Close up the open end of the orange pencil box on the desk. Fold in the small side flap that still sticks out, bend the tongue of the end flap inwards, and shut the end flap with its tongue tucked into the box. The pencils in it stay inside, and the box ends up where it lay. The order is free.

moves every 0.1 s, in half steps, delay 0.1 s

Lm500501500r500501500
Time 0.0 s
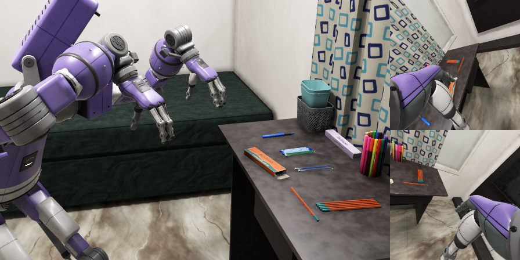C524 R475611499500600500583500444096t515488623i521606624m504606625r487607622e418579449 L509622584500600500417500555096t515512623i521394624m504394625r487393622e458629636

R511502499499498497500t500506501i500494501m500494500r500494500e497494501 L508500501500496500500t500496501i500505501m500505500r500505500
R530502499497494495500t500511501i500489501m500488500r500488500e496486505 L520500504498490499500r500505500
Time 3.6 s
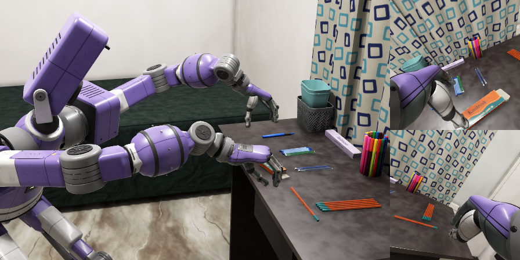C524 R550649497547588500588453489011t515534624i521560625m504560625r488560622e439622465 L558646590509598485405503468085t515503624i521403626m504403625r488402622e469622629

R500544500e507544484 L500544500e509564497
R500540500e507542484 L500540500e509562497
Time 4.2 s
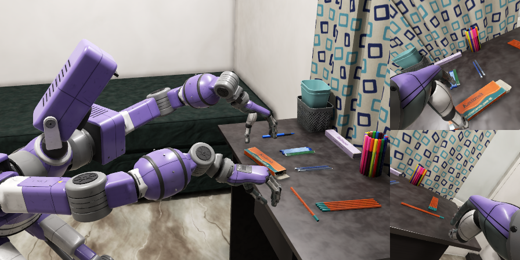C524 R550663497547588500588453488011t515534624i521560625m504560625r488560622e442636460 L558661590509598485405504468085t515503624i521403626m504403625r488402622e472644628

R497534501e507540485 L497536501e510564495
R497526501e506534487 L497528501e510554495
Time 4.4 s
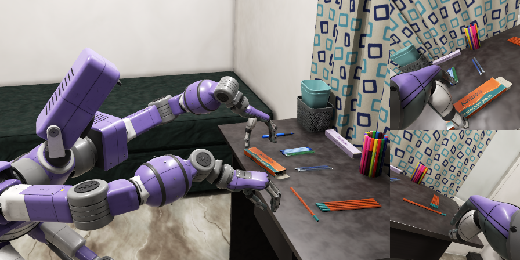C524 R550667497547588500588453488011t515534624i521560625m504560625r488560622e443641458 L558665590509598485405503468085t515503624i521403626m504403625r488402622e473651628

R497516501e504520493 L497516501e506534496
R497504501
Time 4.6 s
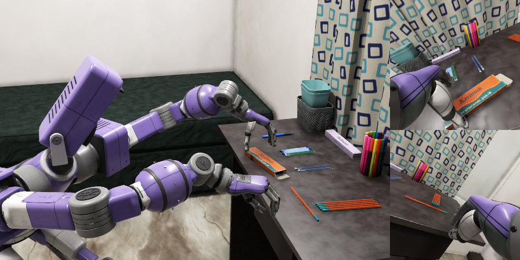C524 R550669498547588500588453489011t515534624i521560625m504560625r488560622e443643457 L558667590509598485405503468085t515503624i521403626m504403625r488402622e474656627

hold
L500500500
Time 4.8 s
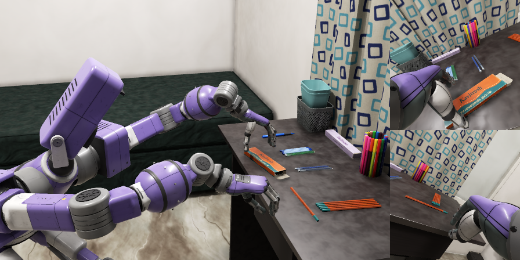C524 R550668498547588500588453489011t515534624i521560625m504560625r488560622e443643457 L557666591509598485405504468085t515503624i521403626m504403625r488402622e474656627

R503504499500500500500
hold
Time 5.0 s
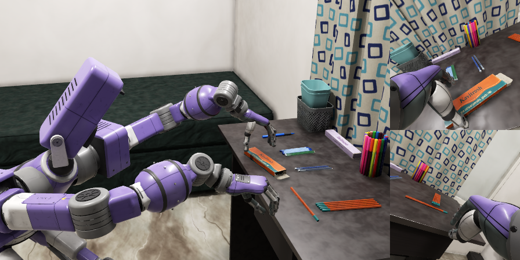C524 R550668498547588500588453489011t515534624i521560625m504560625r488560622e443643457 L558667591509598485405503468085t515503624i521403626m504403625r488402622e474655627

R500502500 L500504500t500497500i500502500m500503500r500503500
L497518501t500495500i500504500m500505500r500505500
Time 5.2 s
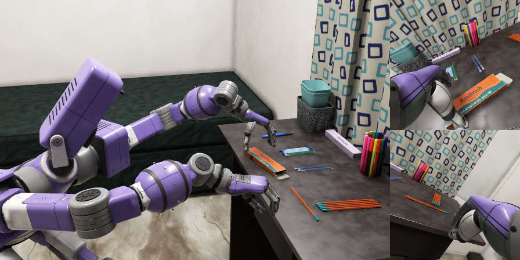C524 R550668498547588500588453489011t515534624i521560625m504560625r488560622e443643457 L558667591509598485405503468084t515503625i521404626m504404625r488403622e474656627

R500502500 L495530503500498500500m500505500r500505500
L497528501t500496500i500503500m500505500r500505500
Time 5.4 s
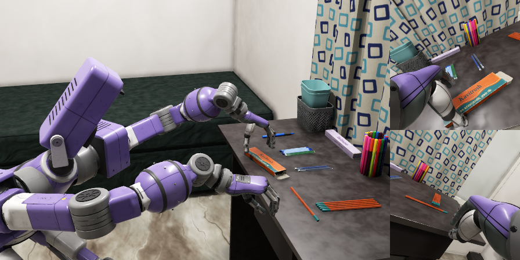C524 R550668498547588500588453489011t515534624i521560625m504560625r488560622e443643457 L557670591509598485405503468077t515499625i521407626m504408625r488407622e474660627

L500522500t500496500i500503500m500505500r500505500
L500516500t500496500i500504500m500505500r500505500
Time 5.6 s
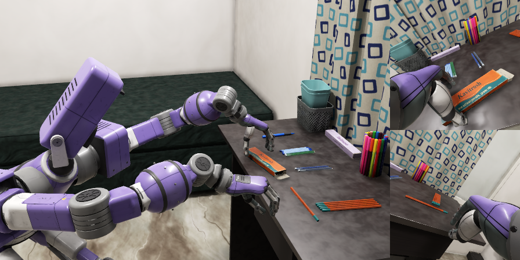C524 R550668498547588500588453489011t515534624i521560625m504560625r488560622e443643457 L557672591509598485406503467072t515497625i521408626m504411625r488410622e474662627

L500512500t500496500m500505500r500505500
L500508500t500496500i500504500m500505500r500505500
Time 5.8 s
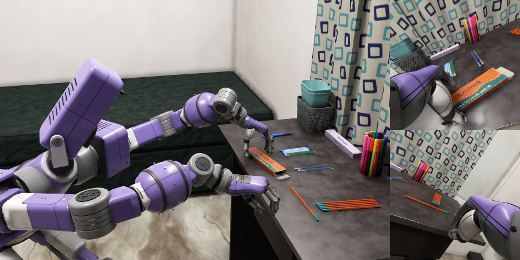C524 R550668498547588500588453489011t515534624i521560625m504560625r488560622e443643457 L557673591509598485406503467067t515495625i521411626m504414625r488413622e474663627

L500506500t500496500i500504500m500505500r500505500
L500506500t500496500i500504500m500505500r500505500
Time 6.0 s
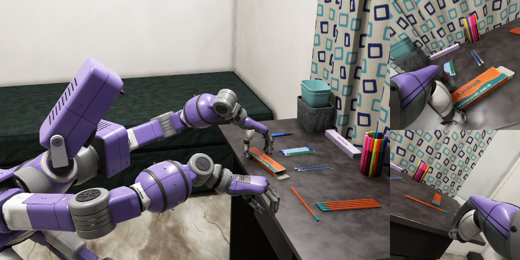C524 R550668498547588500588453489011t515534624i521560625m504560625r488560622e443643457 L557674591509598485406503467062t515492625i521413626m504417625r488416622e474664627

Lt500496500i500504500m500505500r500505500
L500504500t500496500i500504500m500505500r500505500
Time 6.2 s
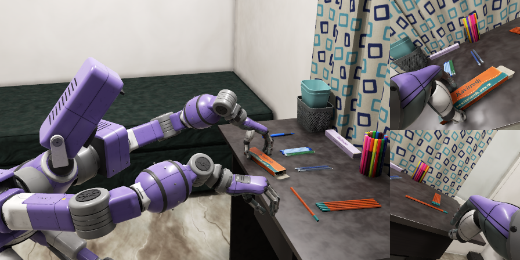C524 R550668498547588500588453489011t515534624i521560625m504560625r488560622e443643457 L557675591509598485406503467057t515490625i521415626m504420625r488419622e474664627

L500506500t500496500i500504500m500505500r500505500
Lt500496500i500504500m500505500r500505500
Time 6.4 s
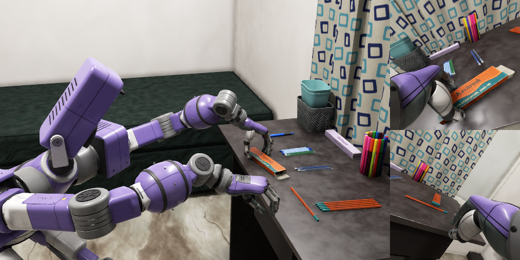C524 R550668498547588500588453489011t515534624i521560625m504560625r488560622e443643457 L557675591509598485406503467052t515488625i521418626m504423625r488422622e474665627

L500502500500502500500t500496500i500505500m500505500r500505500
L496500499500506500500t500496500i500505500m500505500r500505500
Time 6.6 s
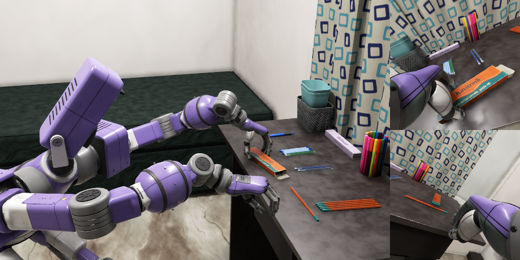C524 R550668498547588500588453489011t515534624i521560625m504560625r488560622e443643457 L557675591509598485405503468047t515485625i521421626m504426625r488425622e474665627

L492500498498512499500t500496500i500505500m500505500r500505500
L490500492500520500500t500501500i500506500m500500499r500505500
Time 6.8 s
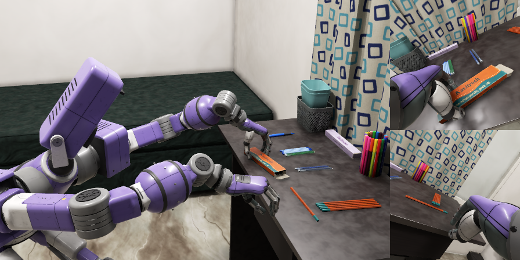C524 R550668498547588500588453489011t515534624i521560625m504560625r488560622e443643457 L556675591508598484404503472044t515485625i521424626m504427626r488429622e474667627

L490502484500526500500i500506500m500499500r500505500
L490504472500528500500t500497500i500501500m500501500r500503500
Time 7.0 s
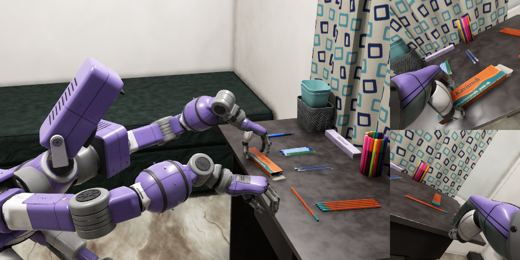C524 R550668498547588500588453489011t515534624i521560625m504560625r488560622e443643457 L555675589507598483402504481044t515487625i521427626m504427625r488431622e473669627

L494506460500524500500t500489499i500502499m500504500r500501500
L498506449500522500500t500483498i500505499m500505499r500501500
